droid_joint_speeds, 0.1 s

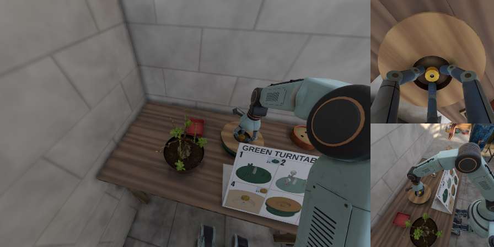R joints -5 28 88 -1 53 72, 524 43 81, 0 0 -100, 39 -92 0, 38, tips 0 -27 147, 24 13 147, -23 14 147. Torso joints 198. Base. Camera 52 231 644, 64 17 -75, 26 -96 0

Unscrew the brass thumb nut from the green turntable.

[0.00, 0.00, 0.01, 0.00, -0.03, 2.09, 0.73, 0.000, 0.000, 0.000, 0.000, 0.000, 0.000, 0.000, 0.000, 0.000, 0.000, 0.000, 0.000, 0.00]
